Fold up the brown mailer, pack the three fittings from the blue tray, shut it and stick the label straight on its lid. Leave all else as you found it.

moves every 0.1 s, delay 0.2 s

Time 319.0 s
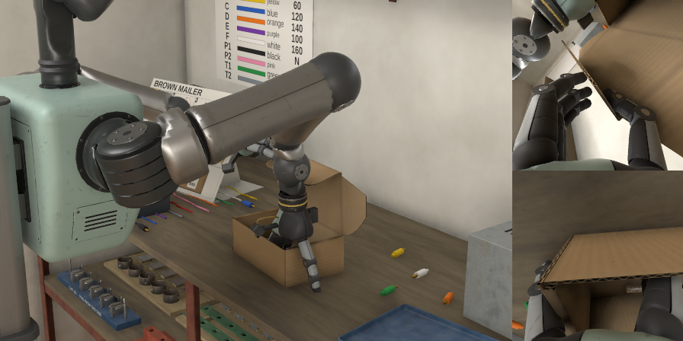C517 R515679654504600505449498586126t500424645i523576646m500575646r477574646e526566590 L515628694580521444536559573016t500517643i523476647m500483645r477483645e382589737

Ri500489504m500497501 L500502499513503492500t500501501r500498501
Rt500505501i500488504 Lt500501500m500498501
L501498500r500498500
Rt500505502m500497501 L501498500501501499500
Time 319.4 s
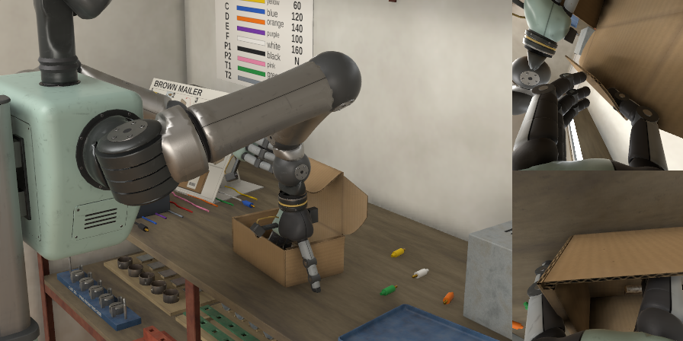C517 R515679654504600505449497586126t500424645i523576646m500574646r477574646e526566590 L514630693580521444548531582024t500523645i523475647m500481646r477481646e382588737

Ri500488504
Rt500504502
Ri500487504 L498497506497499503500t500499500i500502500
L493493517489498509500t500499500i500501500
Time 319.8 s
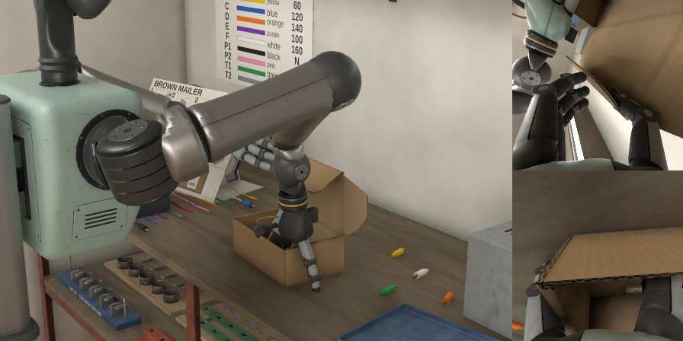C517 R515679654503600505449497586126t500425645i523575646m500574647r477574646e526566590 L514630693580520444549531581026t500524645i523475647m500480647r477479646e382588737

L489490527482496514500t500501500i500501500
L487489529478496516500i500500499m500499500r500499500
Ri500486505 L489488527476495517500t500502500m500498500
L491486523474494518500t500503500i500500499m500497500r500498500
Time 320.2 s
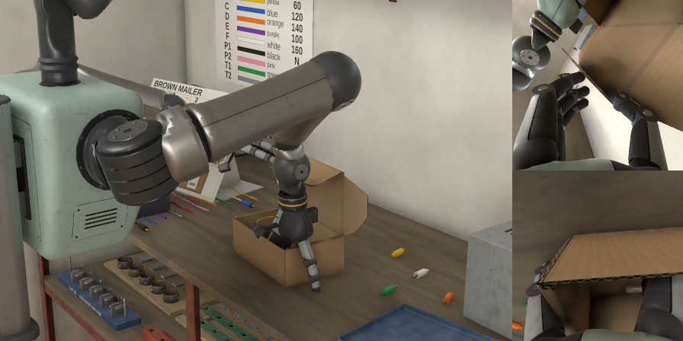C517 R515679654504600505449497586126t500425645i523575646m500574646r477574646e526566590 L510627701579521443540553575026t500524645i523473648m500480647r477479646e378588737

Re497505509 L493484519473493519500t500506500i500496500m500495500r500495500e493497499
Rt500503502 L494484518473493520500t500509500i500493500m500490500r500491500
Ri500485505 L495484517473493521500t500511500i500491499m500488500r500489500
L497487516474493521500t500511500i500491499m500488500r500488500
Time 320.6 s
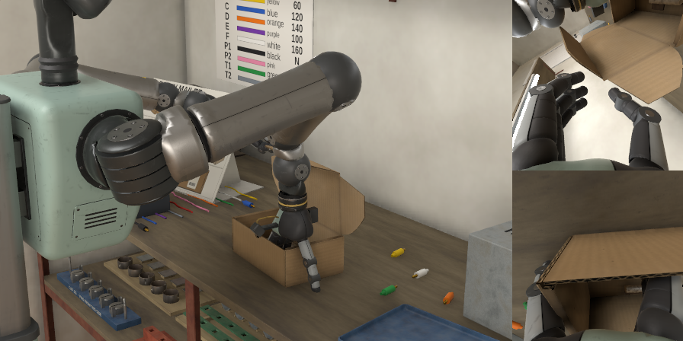C517 R515679654503600505449497586126t500425645i523575646m500574647r477574646e527566590 L506620712578521441511588545037t500529645i523469647m500474647r477474646e373587736

L500491515475493522500i500495499
L503495513476494523500i500498500
L505499512477495524500
Ri500484505 L508503511477496525500e524494501
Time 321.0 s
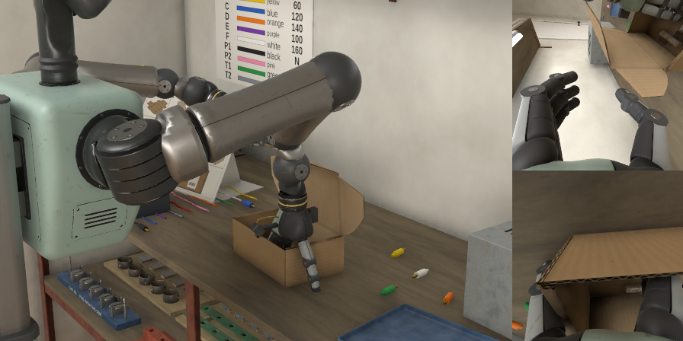C517 R515679654504600505449497586126t500425645i523575646m500574647r477574646e527566590 L506616719576525441476597509058t500538645i523462646m500463647r477463646e374587736

L510506510478496526500
Rt500503501 L512507509479497527500
Rm500498502 L512509508479497527500
Ri500483506 L512509508479497527500
